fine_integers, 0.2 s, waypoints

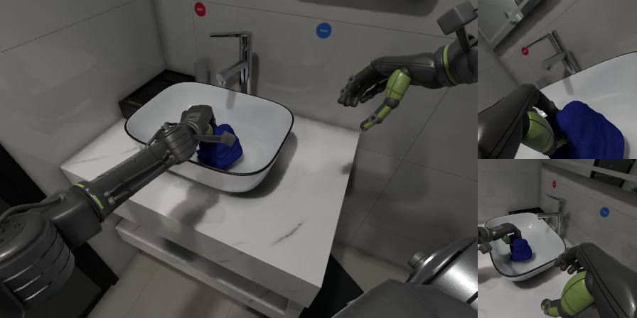R 336 -430 306, 17 45 -88, 96 -29 4, 60, tips 15 9 124, 21 84 125, 4 84 125, -13 85 122, -27 87 109. L 623 -260 122, 33 -39 -86, -74 45 -49, 12, tips 17 -23 125, 21 -50 126, 8 -50 127, -12 -47 122, -28 -86 110. Camera 92 -44 591, 61 -34 -72, -49 -87 0
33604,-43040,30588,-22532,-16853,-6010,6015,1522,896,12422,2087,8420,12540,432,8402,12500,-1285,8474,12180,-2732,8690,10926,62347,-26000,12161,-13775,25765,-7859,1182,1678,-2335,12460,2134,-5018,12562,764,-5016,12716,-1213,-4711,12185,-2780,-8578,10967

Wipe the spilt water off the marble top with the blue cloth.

33604,-43018,30616,-22529,-16860,-6010,6009,1529,900,12423,2081,8430,12506,435,8417,12501,-1278,8537,12175,-2707,8658,10920,62292,-26021,8911,-13758,25739,-7877,36,1900,-6042,11028,1858,-2882,11540,536,-3697,12048,-1213,-4703,12184,-2779,-8580,10966
